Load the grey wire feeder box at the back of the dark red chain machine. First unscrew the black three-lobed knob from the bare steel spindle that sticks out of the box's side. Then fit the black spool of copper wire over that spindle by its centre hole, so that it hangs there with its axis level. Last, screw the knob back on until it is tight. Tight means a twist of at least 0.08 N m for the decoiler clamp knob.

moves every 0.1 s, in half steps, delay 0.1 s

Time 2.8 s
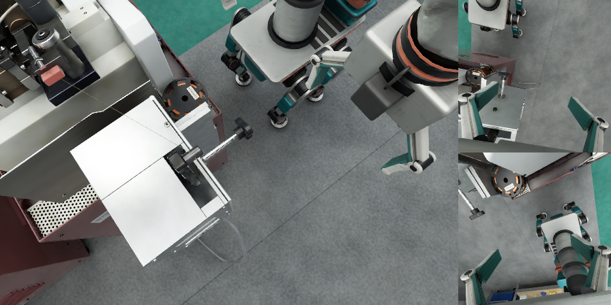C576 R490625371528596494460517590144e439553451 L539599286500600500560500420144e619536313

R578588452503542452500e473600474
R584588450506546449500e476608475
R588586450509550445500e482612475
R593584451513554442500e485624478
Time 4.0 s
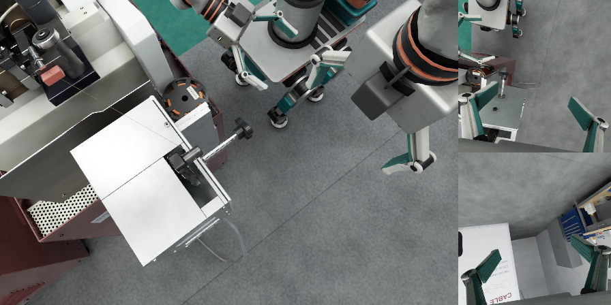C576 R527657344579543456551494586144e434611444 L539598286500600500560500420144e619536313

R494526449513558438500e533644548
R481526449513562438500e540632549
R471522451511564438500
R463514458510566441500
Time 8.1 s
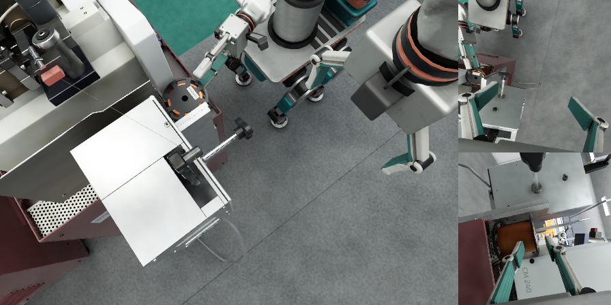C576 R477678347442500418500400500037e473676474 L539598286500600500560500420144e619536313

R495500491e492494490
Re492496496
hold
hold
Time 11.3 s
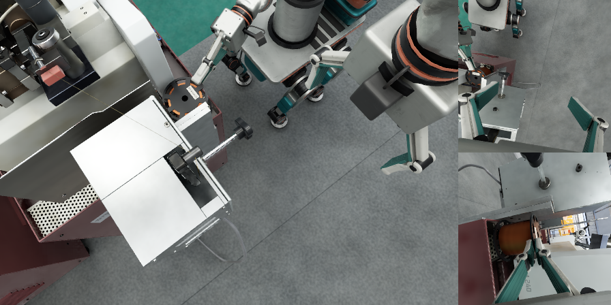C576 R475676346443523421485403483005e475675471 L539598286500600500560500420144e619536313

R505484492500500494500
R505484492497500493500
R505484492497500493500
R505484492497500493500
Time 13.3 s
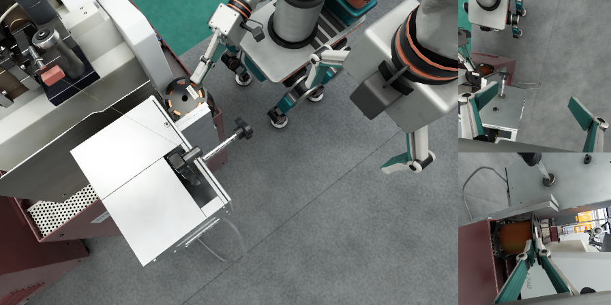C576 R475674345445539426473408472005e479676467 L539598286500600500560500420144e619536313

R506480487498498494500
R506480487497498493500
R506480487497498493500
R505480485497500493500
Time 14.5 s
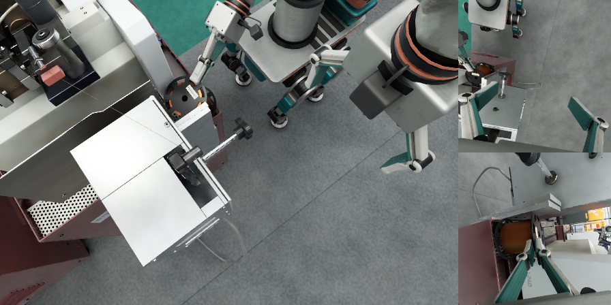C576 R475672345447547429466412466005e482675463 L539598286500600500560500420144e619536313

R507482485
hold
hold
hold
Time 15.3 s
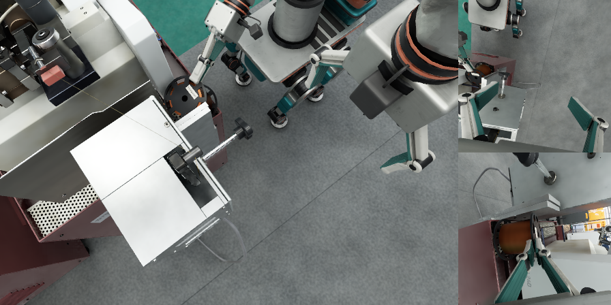C576 R475672345447547429466412466005e482675463 L539599286500600500560500420144e619536313

L495518498505506509500e509508497
L492524496506506511500e512508498
L489530498506508515500e517514494
L487534499507510519500e519518493
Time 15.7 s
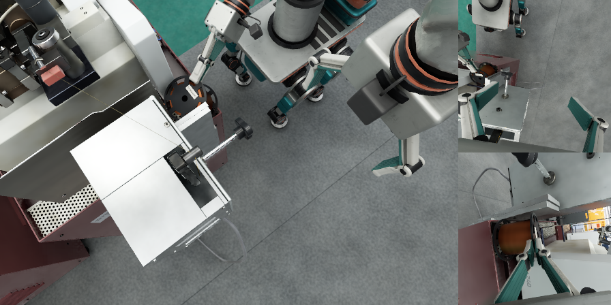C576 R475672345447547429466412467005e482675463 L538602286495600503557505418144e620537313

L482538498508512521500e522522492
L480542497508514522500e524526489
L475546496508516527500e526530488
L473548495505518530500e530534489
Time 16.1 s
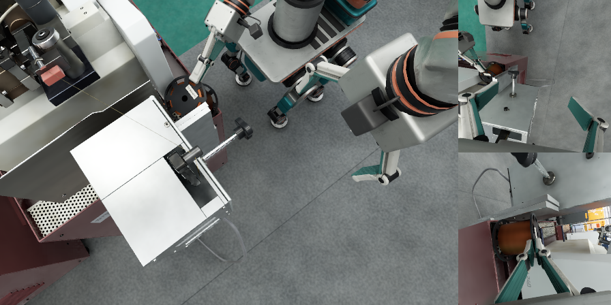C576 R475671345447547429466412467004e482675463 L535608286484598508550515415144e624540311

L470550494504518535500e532538488
L466550494501518536500e534542487
L463552492499518539500e534544487
L459552492496520542500e534548487
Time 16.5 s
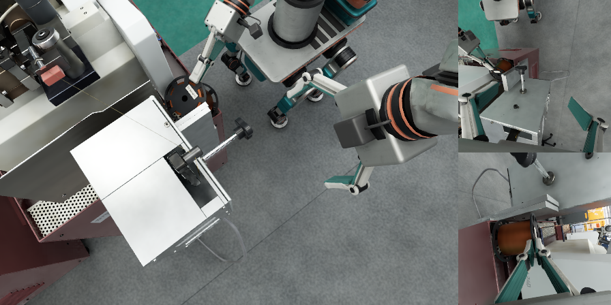C576 R475671345447547429466412467004e482675463 L529616285467593513537525410144e628546309

L458552490493520545500e534552487
L455552489488518547500e534556487
L455550489483518547500e534558487
L453546490480516548500e534562487
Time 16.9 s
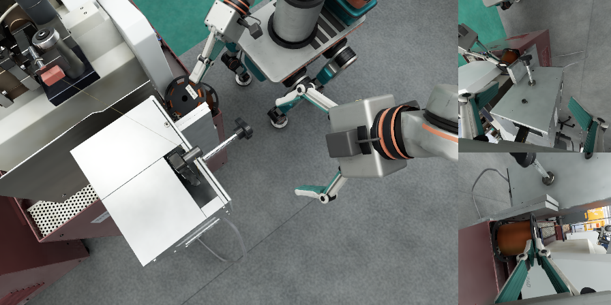C576 R475671345447547429466412468004e482675463 L522625284446583514519528406144e633554307

L453544490476514550500e530562489
L455542489473512548500e527570488
L458540490469508548500e526570490
L460538491466506547500e524572491
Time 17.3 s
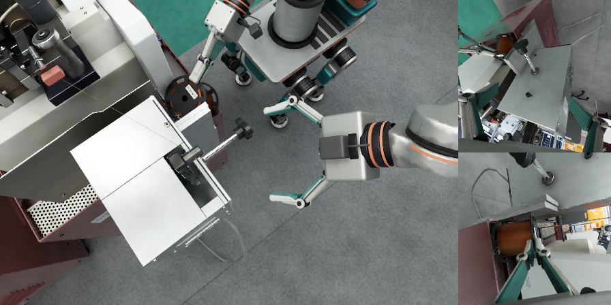C576 R475671344447547429466412468004e482675463 L514632283426567509504518402144e638565305

L466538489461502544500e521572492
L474542486458498541500e521574494
L481548484456494536500
L490556485454490530500
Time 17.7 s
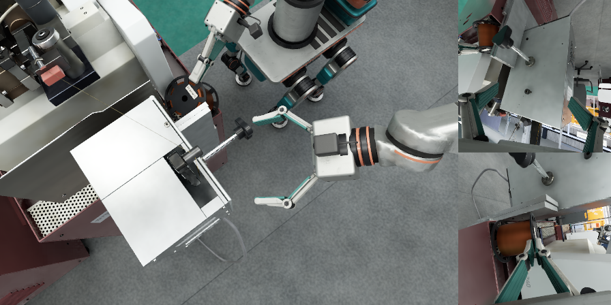C576 R475671344447546429466412468004e482675463 L508639281412547498500497400144e642577303

L497562491451488524500
L500564500450486521500
L503560509449486519500
L504558518452484516500
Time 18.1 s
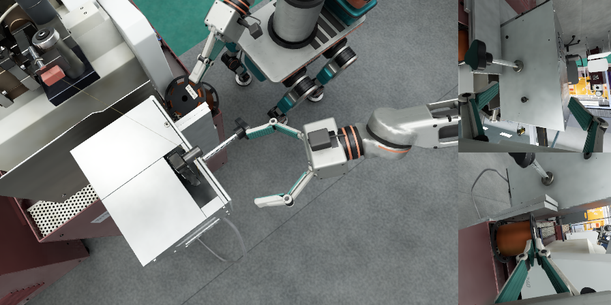C576 R475671344447546429466412468004e482675463 L507649280407531481509469405144e643590302

L504550528454484513500e494582500
L505546537457484510500e482576498
L503538544456484508500e477568496
L505542554457484505500e473570495
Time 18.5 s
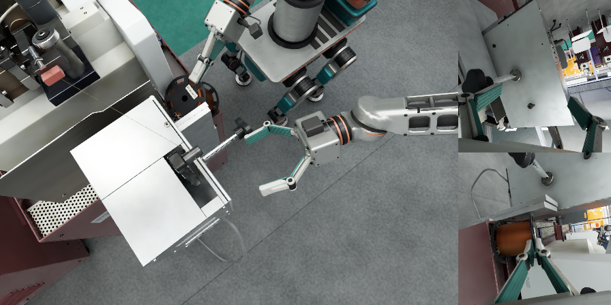C576 R475671344447546429466412468004e482675463 L508656284407516467520447417141e643603302

L507538559462486501500e470568499
L505534566466486500500e470568499
L505528571470486499500e468566499
L505524575474488499500e464564501
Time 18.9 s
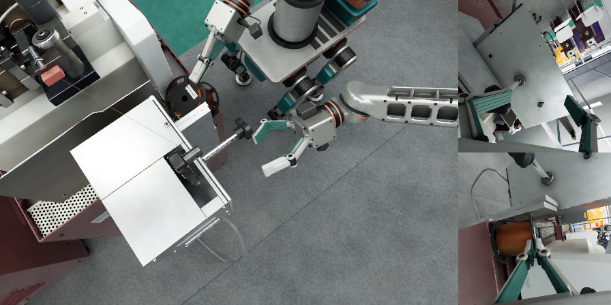C576 R475671344447546429466412468004e482675463 L510662291411506455528430434130e639613302

L507518564476486498500e461558499
L511516552478486498500e463548499
L516514548482486496500e466542500
L517512545483488496500e468536499
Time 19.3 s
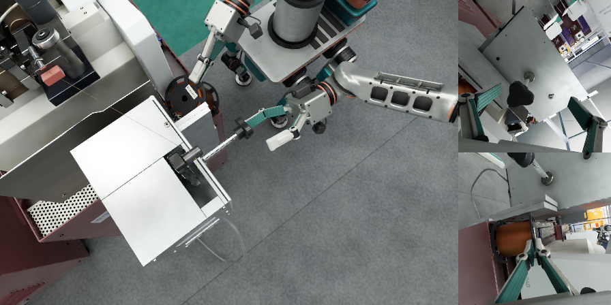C576 R475671344447546429466412468004e482675462 L511665303414501449531422446144e633623301

L517512541485490495500e470532500
L517512539487492494500e472528500
L514508533490492495500e474524499
L513508529492492495500e477522500
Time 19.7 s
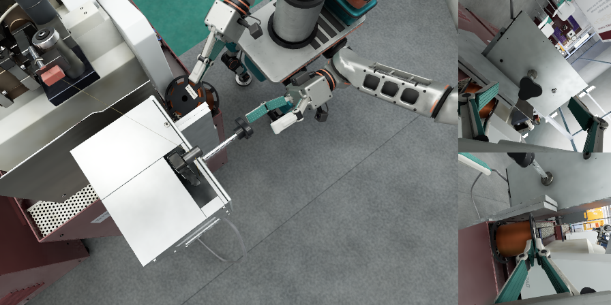C576 R475671344447546429466412468004e482675462 L513667311417499444531416455144e628628301

L514508525494494496500e478516499
L512508521496496495500e483512500
L510506515497496497500e485510499
L506504511e489508500
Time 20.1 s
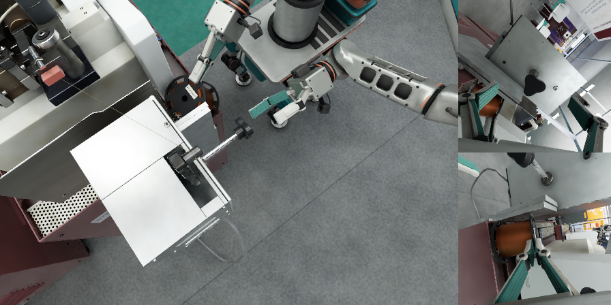C576 R475670344447546429466412468004e482675462 L515668315419500441530414459144e624631301

L505504507499498498500
hold
hold
hold
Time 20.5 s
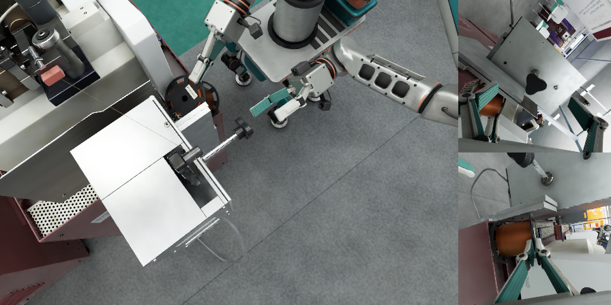C576 R475670344447546429466412468004e482675462 L516669316420500440530413460144e623632301

hold
hold
hold
L501500497
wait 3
L498500494500500500460
L491500488503500501460
L482500479506500504460
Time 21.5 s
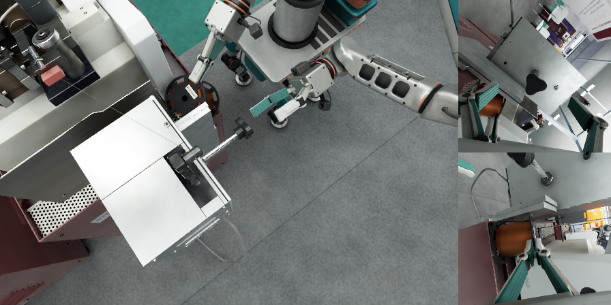C576 R475670344447546429466412468004e482675462 L516669316420500440530413460139e623632301

L475498473507500506460
L468496467509500507478
L466496466508500505500
L469498469506500504500
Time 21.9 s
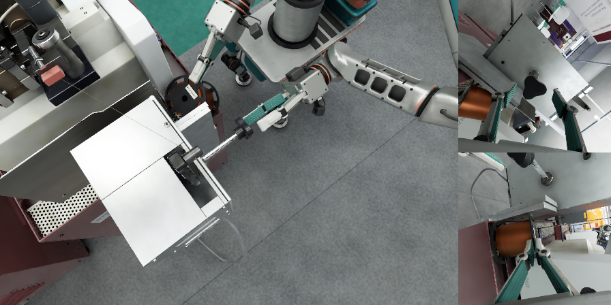C576 R475670344447546429466412468004e482675462 L512668312420500440533416457082e621632300

L475498477
L483500483503500501500
L488500490
hold
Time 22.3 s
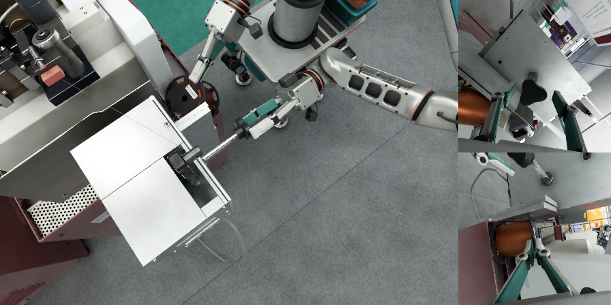C576 R475670344447546429466412468004e482675462 L507668308420500440534417455082e619631299

hold
hold
L501500497500500500460
L501500497500500500460
L501500497500500500460
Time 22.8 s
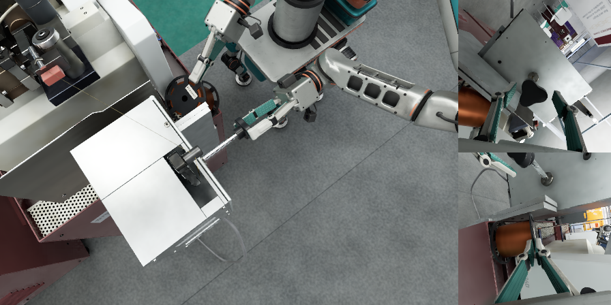C576 R475670344447546429466412468004e482675462 L507668308420500440534418455078e618631299

L501502497500500500460
L501500497500500500490
L501500497500500500490
L501500497500500500490
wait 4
L503500497527500522500
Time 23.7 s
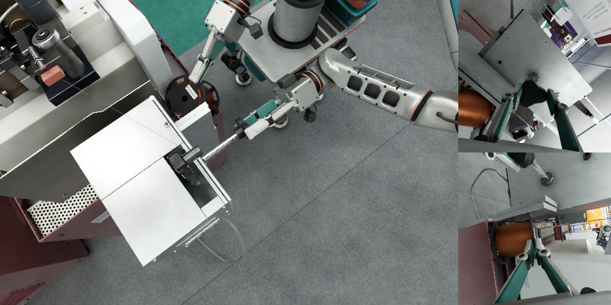C576 R475670344447546429466412468004e482675462 L507668308420500440534417455054e618631299

L503502497557500543500e499498498
L505504496588500565500
L505504496604500579500
L505504496613500586500e500498500
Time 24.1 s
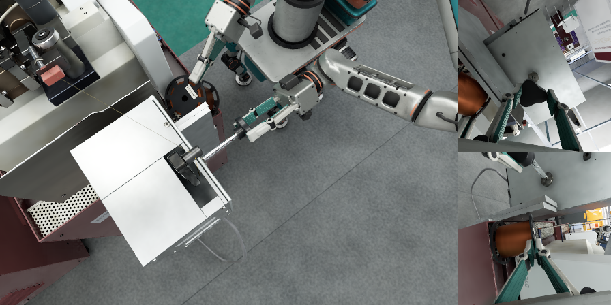C576 R475670344447546429467411468004e482675462 L507668307420500440547439436054e618631299

L503506497618500586500
L503506497618500586500
L503504497618500588500
L503504497618500588500e500502500
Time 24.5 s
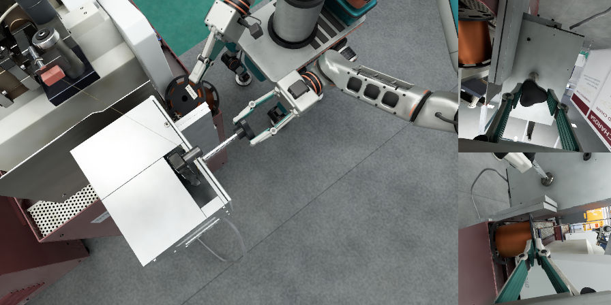C576 R475670344447546429467412468004e482675462 L507669308420500441559516421054e618631299

L504504499618500588500
L502504499618500586500
L502504499618500586500
L502502499618500586500e497500499
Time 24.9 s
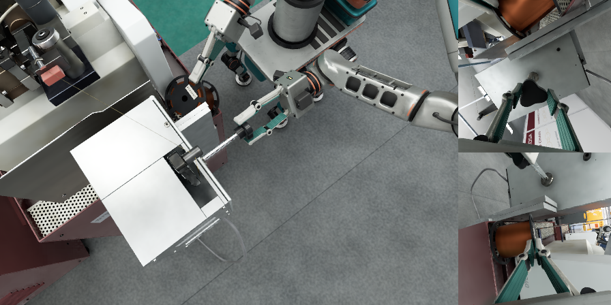C576 R475670344447546429467411468004e482675462 L506670308420500441532584456054e618632300

L502502499618500588500
L502502499620500588500
L502502499620500588500
L504500499619500586500e500498500
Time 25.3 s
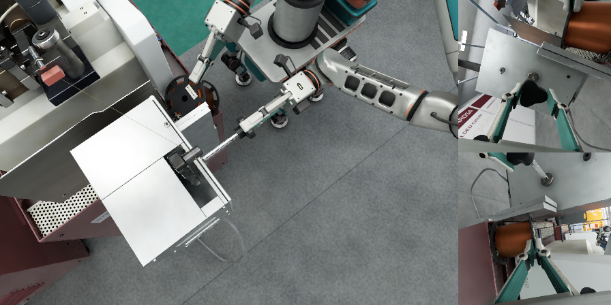C576 R475670344447546429467411468004e482675462 L506670309420499441484597520054e617633300

L503500497618500586500
L503500497618500586500
L503500497619500586500
L503500497619500586500e501492497
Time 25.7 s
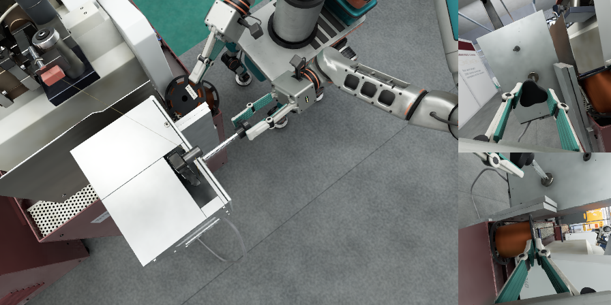C576 R475670344447546429467411468004e482675462 L506669310420499440446545571054e617634300

L505500496619502586500
L505500496618502586500
L505500496617502585500
L505500496608502579500e506492498
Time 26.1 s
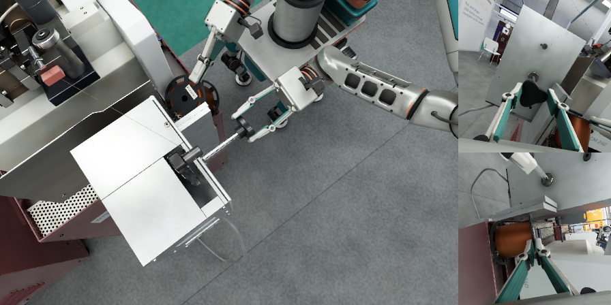C576 R475670344447546429467411467004e482675462 L506668310420499440444464575054e618633300

L505502496596502569500
L503502497565502548500
L501502497535502525500
hold
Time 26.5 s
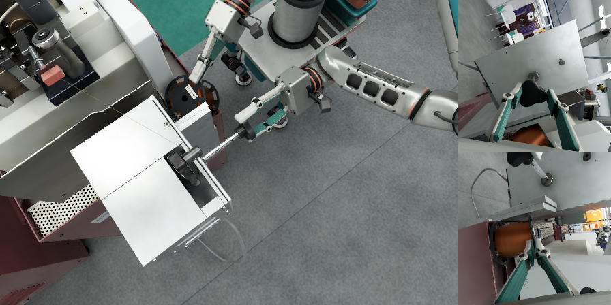C576 R475670344447546429467411467004e482675462 L507667309420500440471413539054e618632300

hold
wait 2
L502504499500502500530
L501506497
L503510497
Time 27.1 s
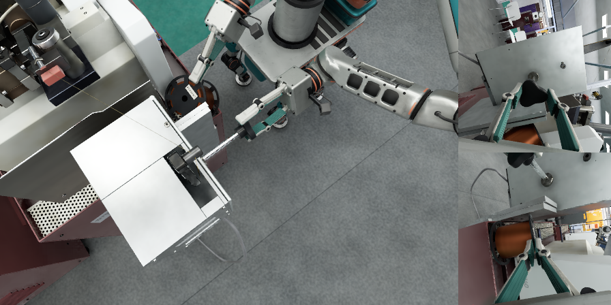C576 R475670344447546429467411467004e482675462 L507667309420500440474410534054e619632300

L503512497494502496500
L503506497471500479500
L501502497444500459500
L501500497417500437500e497498497
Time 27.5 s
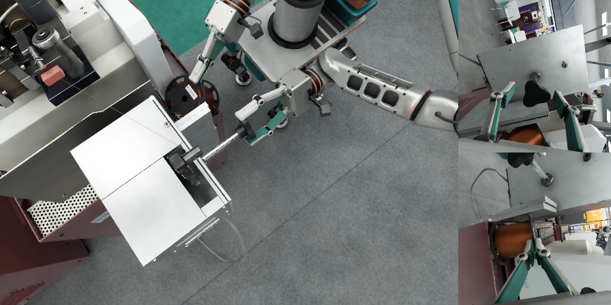C576 R475670344447546429467411467004e482675462 L507669309420500440471412539085e619632300

L500500500399500424500
L500500500388500418500
L500502500385500415500
L501500497384500413500e499496498
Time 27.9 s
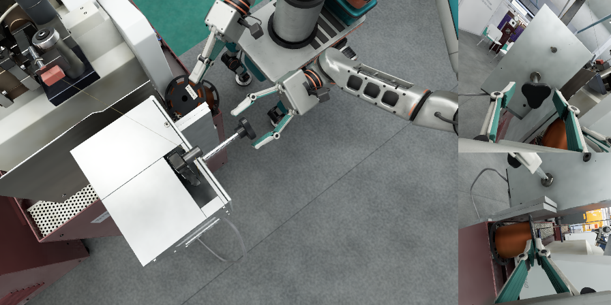C576 R475670344447546429467411467004e482675462 L507669309420500440445460573085e619632300

L502502499384500413500
L500500500384502413500
L500502500384502413500
L499500498382502414500e497498499
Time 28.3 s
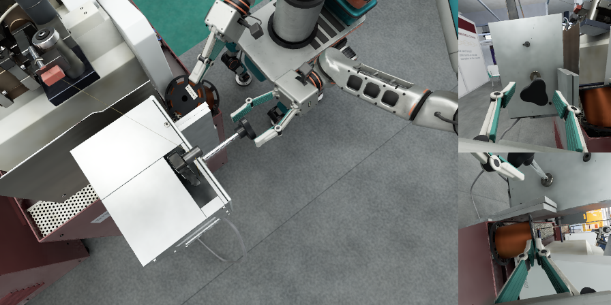C576 R475670344447546429467411467004e482675462 L507669309420500440446541573085e619632300

L501500497382500414500
L501500497382500414500
L501500497385500415500
L500500500385500415500e497498499
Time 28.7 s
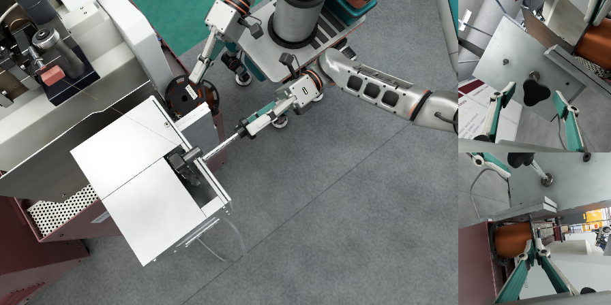C576 R475670344447546429467411467004e482675462 L507669309420500440482596524085e619632300

L500500500384500413500
L500500500382500414500
L500500500384500413500
L502502499384500413500e497498499
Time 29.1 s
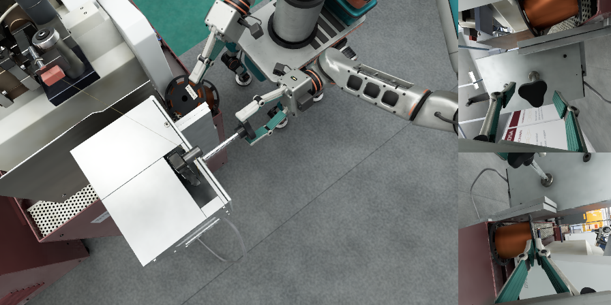C576 R475670344447546429467411467004e482675462 L507669309420500440530586459085e618632300

L502502499384500413500
L501502497384500413500
L499500498385502415500
L499500498385500415500e497498497
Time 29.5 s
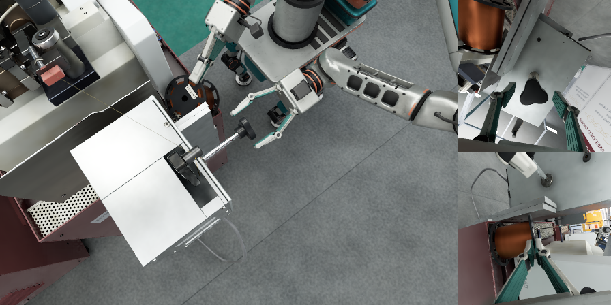C576 R475670344447546429467411467004e481675462 L507669309420500440559520421085e618632300

L500500500385500415500
L499504503392500421500
L497508503406500431500
L497508503438500453500
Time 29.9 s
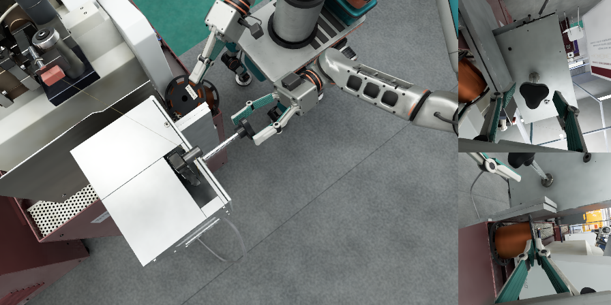C576 R475670344447546429468411467004e481675462 L507669309420500440549442435085e618632300

L498506501468500476500
L500502500
hold
hold
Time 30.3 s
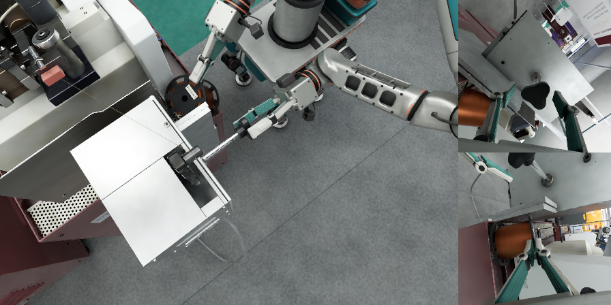C576 R475670344447546429468411467004e481675462 L506670309420500440534418454085e618633300

hold
L502500499500500500460
L502502499500500500460
L501502497500500500460
L499502498
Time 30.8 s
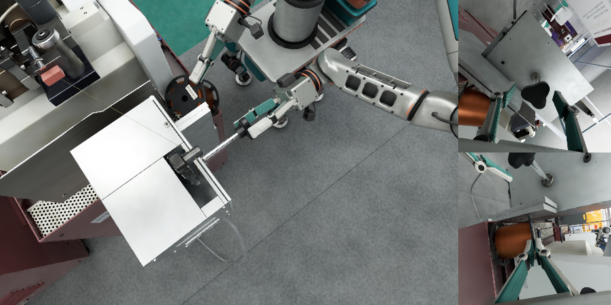C576 R475670344447546429468411467004e481675462 L507670309420500440534418455079e618633300

L499500498500500500460
L500500500500500500490
L500500500500500500490
L500500500500500500490
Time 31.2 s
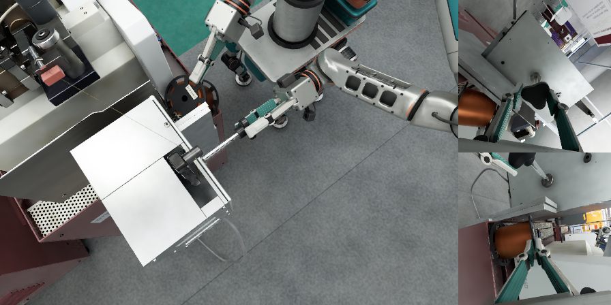C576 R475670344447546429468411467004e481675462 L507670309420500440534418455054e618633300

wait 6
L498500501
hold
hold
L499498503529500519500
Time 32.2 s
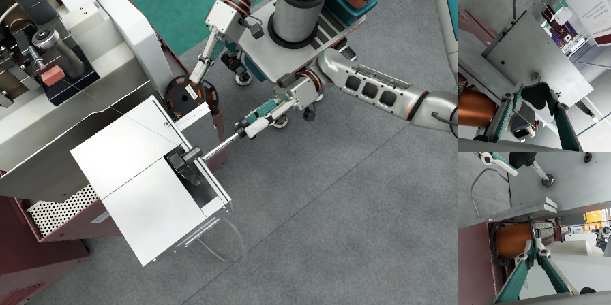C576 R475670344447546429468411467004e481675462 L507670309420500440534418455054e618633300

L497498503556500541500e494498496
L497496503586500564500
L497494503603500575500
L499492503612500582500
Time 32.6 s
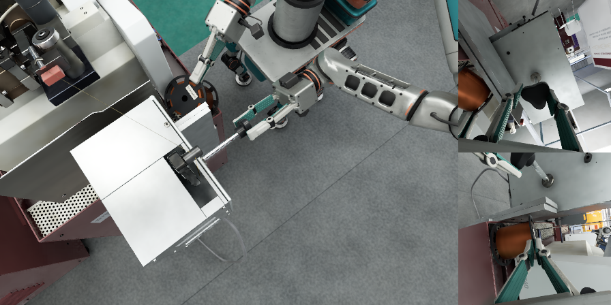C576 R475670344447546429468411467005e481675462 L506670310420500440550446432054e617633300

L500492500612500584500e501496497
L502490499612500584500e501494497
L503490497612500584500e502490495
L504490494614500583500e506490498
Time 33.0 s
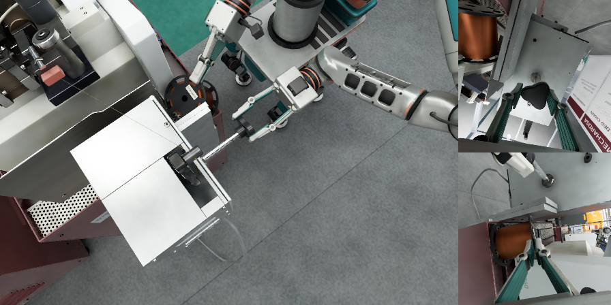C576 R475670344447546429468411467005e481675462 L506669310420500440558524422054e617633300

L504492494615500585500e507490497
L505492492613500586500e507490497
L507494491613500586500
L508496488612498584500
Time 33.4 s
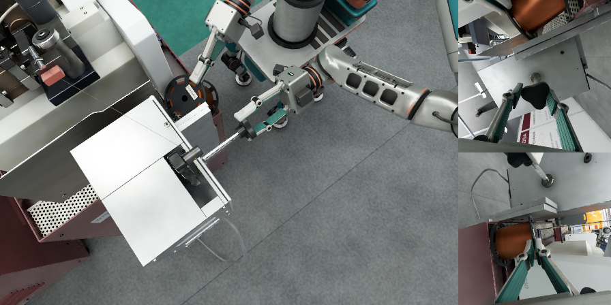C576 R475670344447546428468411467005e481675462 L506668310419500441529587461054e618632300

L508498488612498584500
L508500488612498584500
L508502488614498583500e506492498
L508506488614498583500e503492497
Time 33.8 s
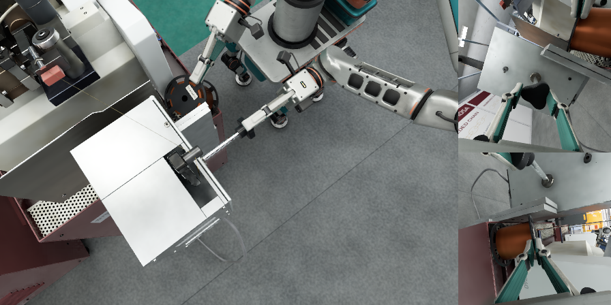C576 R475670344447546428468411467005e481675462 L507667310419500441482595524054e619632300

L508508488614500583500e503492497
L507510491614500583500e504496499
L505510492614500583500e504498500
L506512493614500583500e503498501
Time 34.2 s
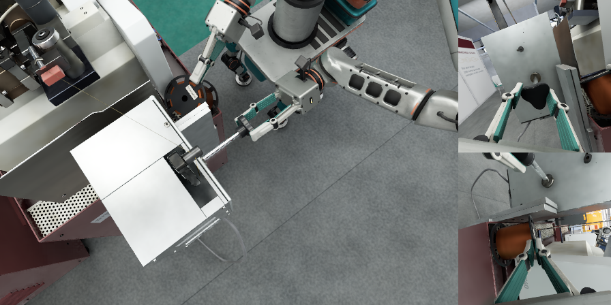C576 R475670344447546428468411467005e481675462 L508668309420499441446543573054e619631300

L505512496614500581500
L506512498605500576500
L504512500593500566500
L505510502563500543500
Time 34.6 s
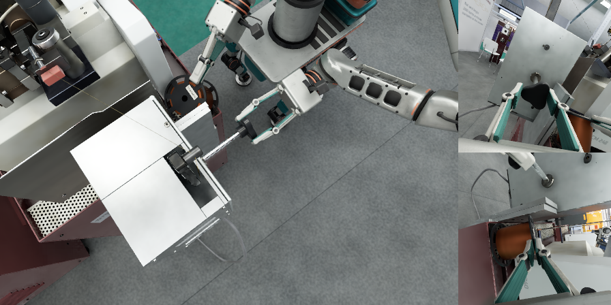C576 R475670344447546428468411467005e481674462 L508669308420499440444466576054e619632300

L505508502534500522500
hold
L503506501504500500500
L502506499
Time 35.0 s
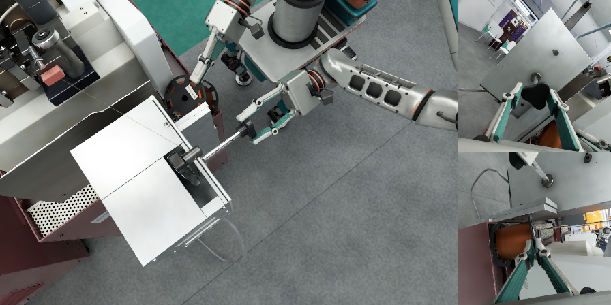C576 R475670344447546428468411467005e481674462 L509669309420499440451443566054e620632300

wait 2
L505506502
L510506505
L522506507
L535506502
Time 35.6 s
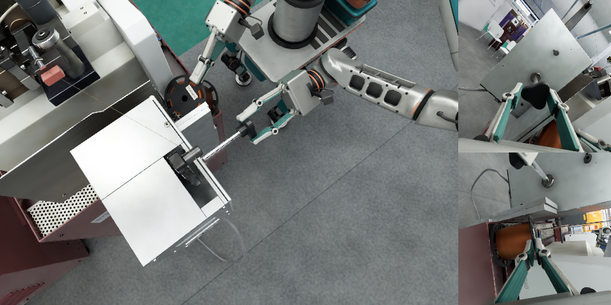C576 R475670344447546428468411467005e481674462 L509669309420499440451443566054e620632300

L548504486
L560502465
L569500438
L577500416
